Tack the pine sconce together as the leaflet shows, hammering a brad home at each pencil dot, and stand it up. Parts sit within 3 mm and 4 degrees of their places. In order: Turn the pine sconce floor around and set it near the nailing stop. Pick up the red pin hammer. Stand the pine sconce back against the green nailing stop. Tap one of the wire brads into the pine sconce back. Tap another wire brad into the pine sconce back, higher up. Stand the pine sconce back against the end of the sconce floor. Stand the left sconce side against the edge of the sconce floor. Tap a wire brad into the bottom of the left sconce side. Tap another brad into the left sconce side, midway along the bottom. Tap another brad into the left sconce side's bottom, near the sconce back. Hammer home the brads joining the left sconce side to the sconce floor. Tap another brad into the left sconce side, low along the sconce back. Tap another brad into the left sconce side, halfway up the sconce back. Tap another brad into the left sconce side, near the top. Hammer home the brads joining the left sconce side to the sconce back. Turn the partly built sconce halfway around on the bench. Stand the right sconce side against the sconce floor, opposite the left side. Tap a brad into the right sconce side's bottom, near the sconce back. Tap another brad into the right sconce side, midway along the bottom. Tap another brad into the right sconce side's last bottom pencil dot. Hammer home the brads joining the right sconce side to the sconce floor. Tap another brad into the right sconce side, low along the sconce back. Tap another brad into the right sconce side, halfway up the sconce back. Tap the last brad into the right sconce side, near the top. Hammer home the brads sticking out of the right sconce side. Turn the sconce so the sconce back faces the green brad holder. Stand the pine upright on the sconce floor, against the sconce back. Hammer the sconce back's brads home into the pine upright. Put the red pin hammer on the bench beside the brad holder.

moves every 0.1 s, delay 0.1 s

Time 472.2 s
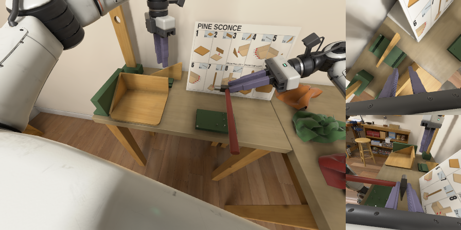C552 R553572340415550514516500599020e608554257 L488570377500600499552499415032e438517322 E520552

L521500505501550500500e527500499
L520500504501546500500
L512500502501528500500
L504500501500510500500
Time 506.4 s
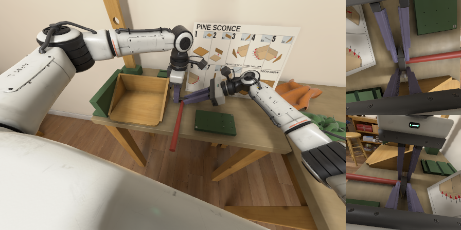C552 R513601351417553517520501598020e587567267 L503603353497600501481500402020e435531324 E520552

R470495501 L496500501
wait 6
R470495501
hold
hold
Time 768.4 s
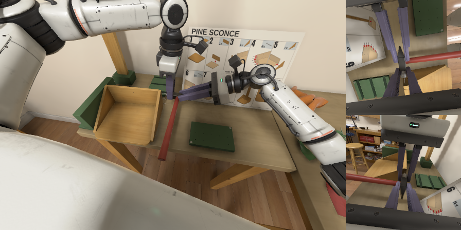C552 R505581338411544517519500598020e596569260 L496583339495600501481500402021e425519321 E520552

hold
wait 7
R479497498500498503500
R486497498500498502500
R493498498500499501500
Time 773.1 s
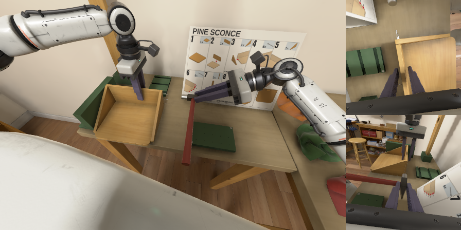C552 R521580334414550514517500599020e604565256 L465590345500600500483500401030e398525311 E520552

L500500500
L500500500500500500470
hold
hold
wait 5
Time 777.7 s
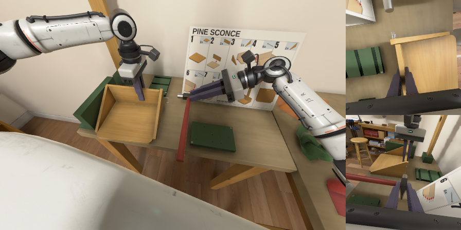C552 R520582337414550512513500599021e599564261 L465592345499600500483500401010e398526311 E520552

R509500499
hold
hold
R500500499
R501504496
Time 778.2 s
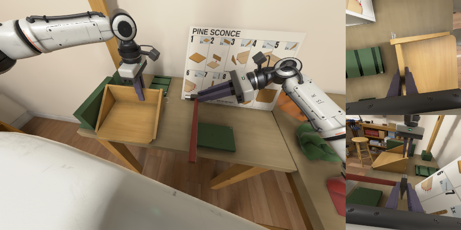C552 R525582337414550511513500599021e602564258 L465592345499600500483500401010e398526311 E520552

R498509493
R480516491
R464520490
R471513493
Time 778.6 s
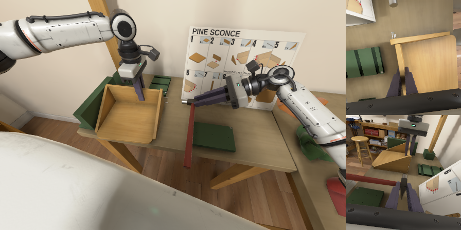C552 R519588334414550511513500599021e602567256 L465592345499600500483500401010e398526311 E520552

hold
R500499500
hold
R500501500
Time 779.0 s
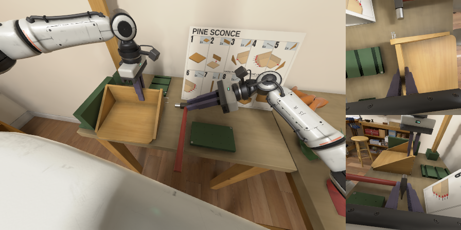C552 R514590333414550511513500599020e600570256 L465592345499600500483500401010e398526311 E520552

R500512500
R500522501
R499519500
R499512500500500500510
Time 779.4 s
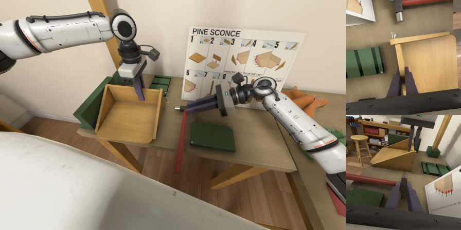C552 R514597333414550511513500599020e599572256 L465592345499600500483500401010e398526311 E520552

R500506500
hold
hold
hold
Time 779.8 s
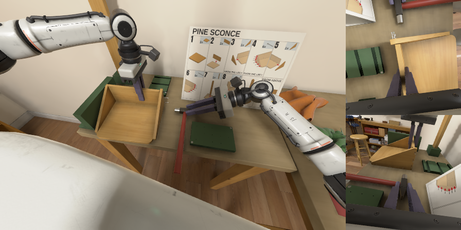C552 R514599333414550512513500599031e599573255 L465592345499600500483500401010e398526311 E520552

hold
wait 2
R502498500
R505497500
R505501501
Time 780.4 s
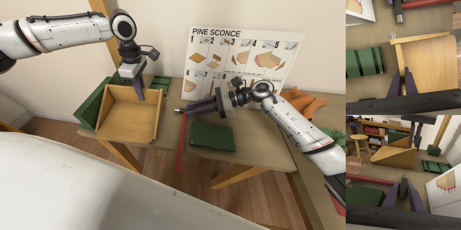C552 R515598333414550511513500599030e599573255 L465592345499600500483500401010e398526311 E520552

R504505502
R500505502500502500500
R497503502500503500500
R495502502500503500500
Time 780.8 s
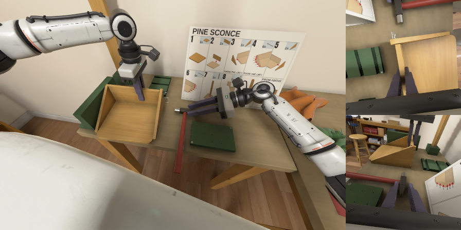C552 R516600333414550513515500599030e600573255 L465592345499600500483500401010e398526311 E520552

R494501502500503500500
hold
hold
hold
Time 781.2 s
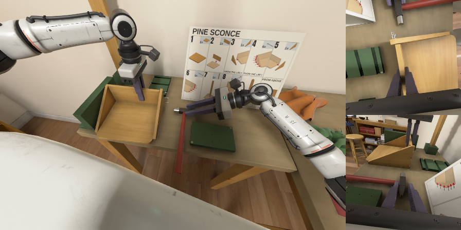C552 R515600334415550516518500598030e600574254 L465592345499600500483500401010e398526311 E520552

R500501500500500500469
hold
hold
R499500501
hold
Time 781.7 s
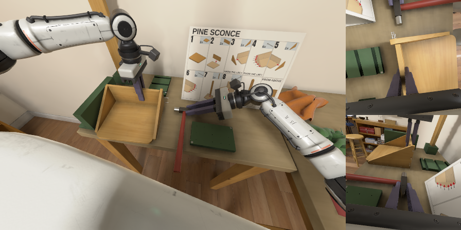C552 R515600334415550516518500598020e600574254 L465592345499600500483500401010e398526311 E520552

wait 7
R499500501
hold
hold
hold
R500498500
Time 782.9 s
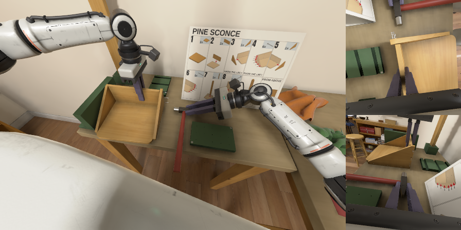C552 R514600334415550515518500598020e599574254 L465592345499600500483500401010e398526311 E520552

R500494500
R500488500
R500485500499500500500
R500489500
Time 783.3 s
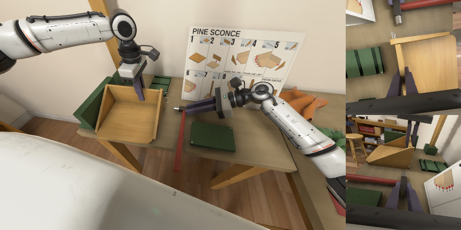C552 R514598334415550516518499598020e600573254 L465592344499600500483500401010e398526311 E520552

hold
R499499500499500501500
hold
hold
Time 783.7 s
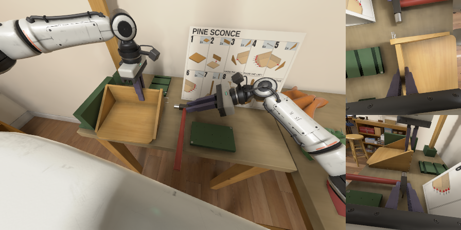C552 R514595334415550516518500598020e600572255 L465592345499600500483500401010e398526311 E520552

R493503488499501501500
R486506477499502501500
R484507477
R485505483499501500500
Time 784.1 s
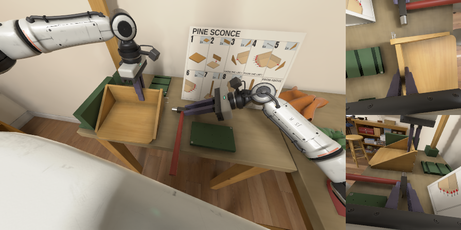C552 R511597329415550518520500598020e602574251 L465592344499600500483500401010e398526311 E520552

R485506491
R484506496
R487503499499499501500
R491502500
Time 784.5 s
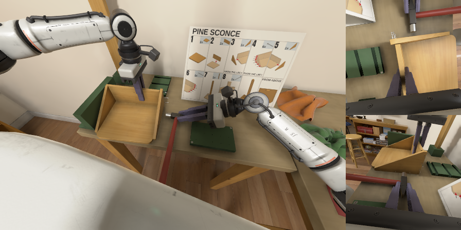C552 R505599325416550518521500598020e602576250 L465592344499600500483500401010e398526311 E520552

R492500501
R493499501
R494499501
R495500500
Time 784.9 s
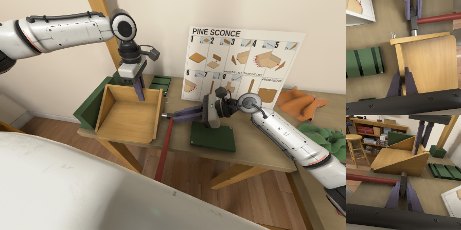C552 R501600325415550518521500598020e600577251 L465592344499600500483500401010e398526311 E520552

R494500500
R492500499
R491500498
R490500496 L499501500
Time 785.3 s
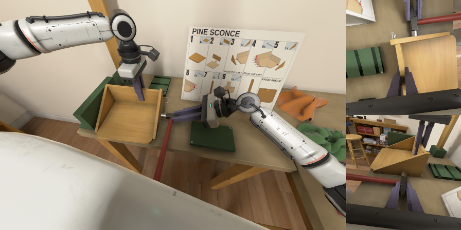C552 R500600325415550518521500598020e599577252 L465592345499600500483500401010e398526311 E520552

R489500495
R489500494 L499501500
R489500494 L499501500501500499500
R488500494 L500501501501500499500
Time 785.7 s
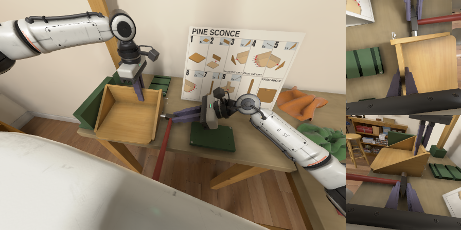C552 R500600324416551519522499598020e600577251 L465592344499600499482499402010e397526311 E520552

R488500494
R487500493 L499501502
hold
L500501502501499499500
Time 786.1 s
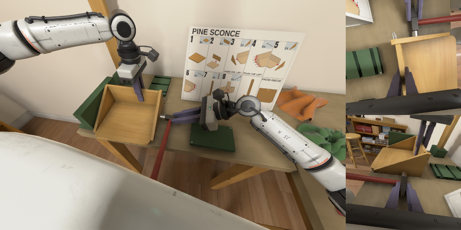C552 R499600322416551520522499597020e601577250 L464592344499600499481499402010e397526311 E520552

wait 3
L500501503
L500501504501498499500
hold
L500501504501498499500
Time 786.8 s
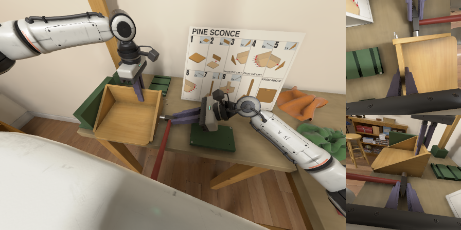C552 R499600322416551519522499598020e600577250 L465592344499600499481499402010e397526311 E520552

L500501504
hold
hold
L500501504
L500501505501498499500
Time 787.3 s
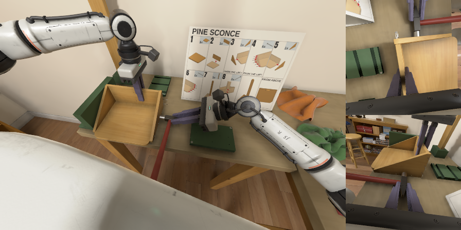C552 R499600322416551519522499598020e600577250 L465592344499600499482499402010e398526311 E520552

hold
L500501504
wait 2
L500501503
L500501502
L500501501501501499500
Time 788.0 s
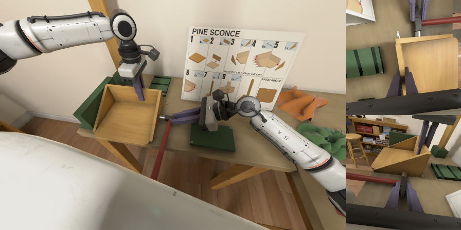C552 R499600322416551519522499598020e600577250 L465592345499600499484499401010e398526311 E520552

L501500501501501499522
hold
hold
hold
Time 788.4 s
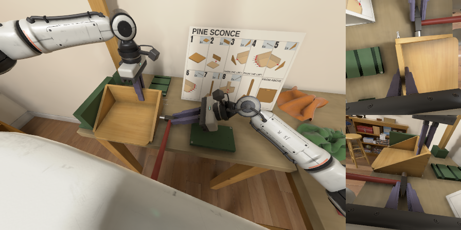C552 R499600322416551519521500598020e601577250 L465592345499600499483499401012e398526311 E520552

hold
hold
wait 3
L498501500
L497501500
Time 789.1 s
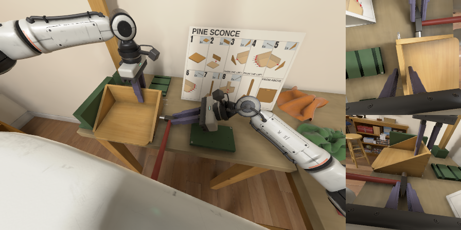C552 R499600322416551518521500598020e600577250 L465592345500600500483500402032e398526311 E520552

hold
hold
hold
L498500496
L497500492
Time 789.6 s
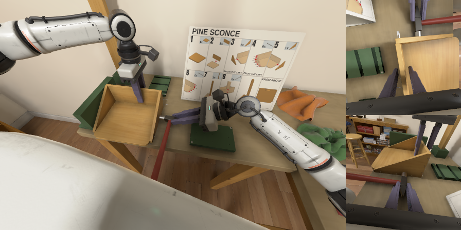C552 R499600322416551518521500598020e600577250 L465592345500600500483500402032e397526310 E520552

L498500493
L499501496
L499501497
hold
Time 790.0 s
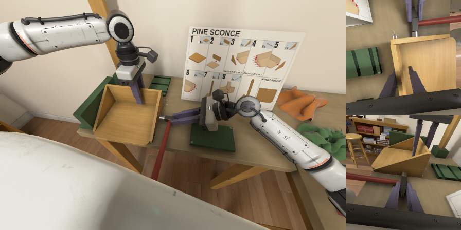C552 R499600322416551518521500598020e600577250 L464592342500600500483500402032e396526310 E520552

L498500498
hold
hold
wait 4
L499500503
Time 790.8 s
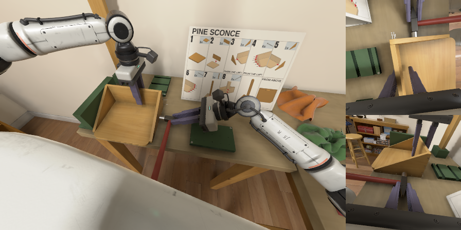C552 R499600322416551518521500598020e600577250 L464592341500600500483500402033e396526309 E520552

L500500507
L500500506
L500500503
hold
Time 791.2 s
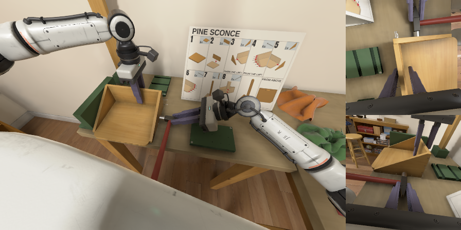C552 R499600322416551518521500598020e600577250 L464592343500600500483500402032e397526310 E520552

hold
R495499499 L499480500
R501498498 L499461500
R506498498 L501460497500495500500e503482499
R512497500 L505469494500488500500
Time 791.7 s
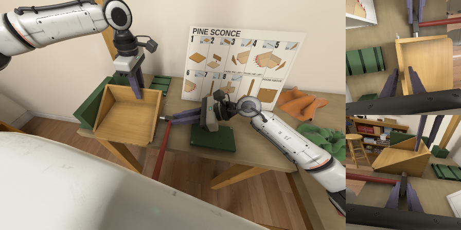C552 R499600321416550518521500598020e601577250 L465583343500600500483500402032e398523310 E520552

R519491502 L511483490500475500500
R524484505 L516494486500463500500
R528477513 L517499483499459500500
R532472521 L518499483499458500500e509493504
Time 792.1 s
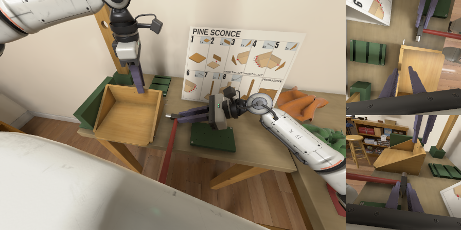C552 R507596322415550518521500598020e605575248 L469575339500600501519501402032e400519311 E520552

R535468525 L518500484500458500500e509490503
R534469526 L518500483500459499500
R521481516 L517500483500459499500
R506494505 L517500484500459499500
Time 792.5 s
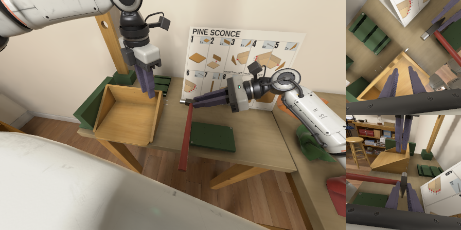C552 R522583332415550517520500598020e606567253 L477575332500600501574500433032e404515312 E520552

L514505486499466500500
L510510490499475500500e507495502
L505508495499486499500e502497500
hold
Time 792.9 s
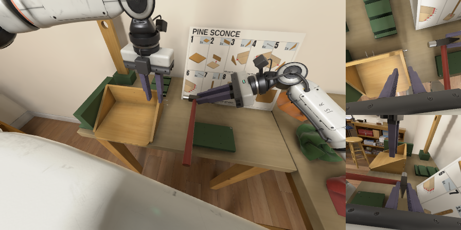C552 R524582334415550518521500598020e606566253 L483577326499600500597501478032e409513314 E520552

L500500500
L500500500500500500500
hold
R500499500
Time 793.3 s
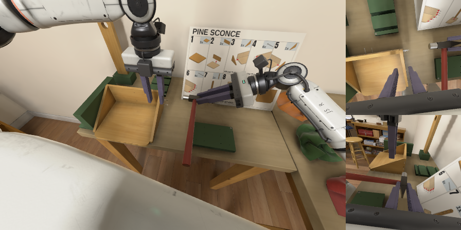C552 R524582334415550518521500598020e606566253 L483577325500600500598500482032e409513314 E520552

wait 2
L501500500
R501499500
L501499500
hold
L500500500
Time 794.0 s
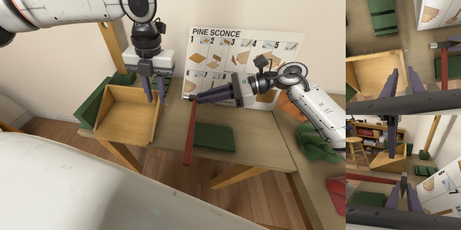C552 R524582334415550518521500598020e606566253 L484577325500600500598500482032e409513314 E520552

hold
L500507500
L500520500
L500529500
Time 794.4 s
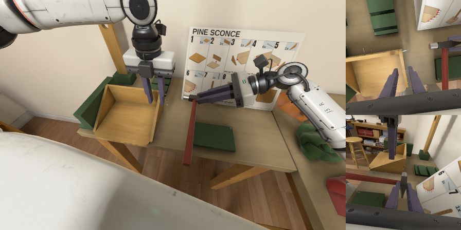C552 R524582334415550518521500598020e606566253 L484580326500600500598500482032e409513314 E520552

L500530500
L500523500
L500511500
hold
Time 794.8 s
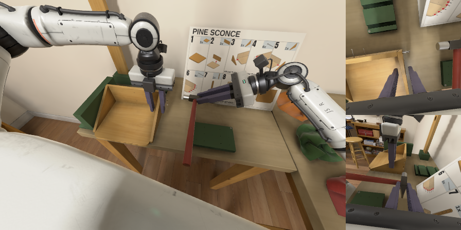C552 R524582334415550518521500598020e606566253 L484591325500600500598500482032e409519315 E520552

hold
L500499499500500500468
hold
L500500500
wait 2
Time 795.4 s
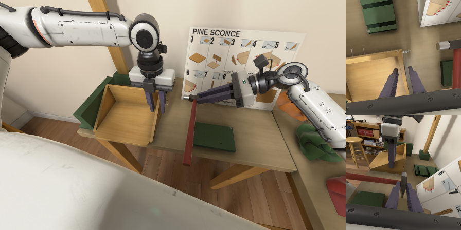C552 R524582334415550518521500598020e606566253 L484591325500600500598500482022e409519316 E520552

hold
hold
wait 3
R503511501499499501500 L499502500
R505524502 L497504500
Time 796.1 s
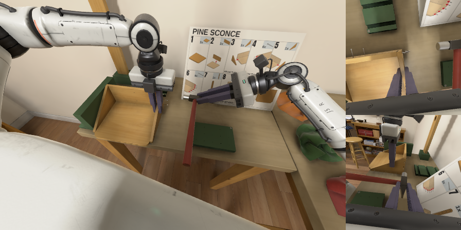C552 R524582334415550518520500598020e606566253 L484591325500600500598500482010e409519316 E520552

R506531502499499501500
R506530502
R504518502
R492505502
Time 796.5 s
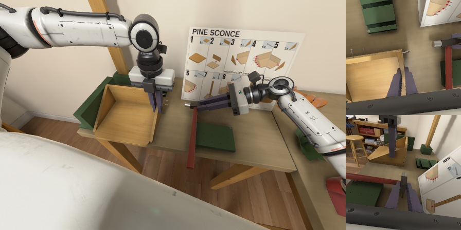C552 R527595335415549516519500598020e604570252 L484591326500600500598500482010e409519316 E520552

R444499506
R407498508
R458498502
R531497496
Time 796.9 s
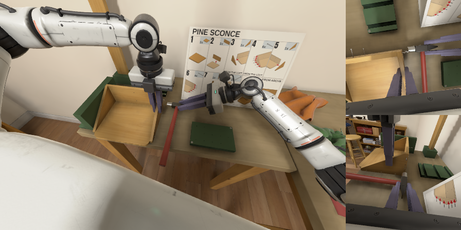C552 R506596337416552517520500598021e595572259 L484591326500600500598500483010e409519316 E520552

R554502495
R553500496
R530499498
R509499499
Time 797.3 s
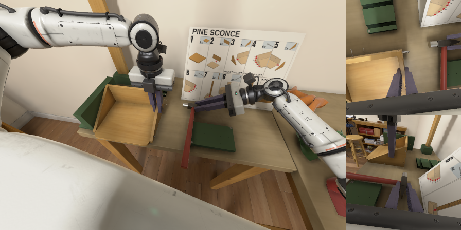C552 R525596335415549517519500598020e603571253 L484591326500600500598500482010e409519316 E520552

R501499500
hold
R490499501
R443499506499498500500
